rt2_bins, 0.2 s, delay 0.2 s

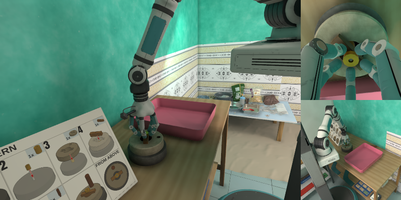R 430 394 110, 0 0 -100, 65 -76 0, 34, tips 0 -25 146, 24 -8 146, 14 20 146, -15 20 146, -23 -8 146. Base. Camera -72 804 489, 69 -63 -34, -70 -71 -10

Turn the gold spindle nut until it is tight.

0 128 128 129 129 128 204 198 128 128 128 128 128 128 128 128 128 128 128 128 128 128 128 128 128 128
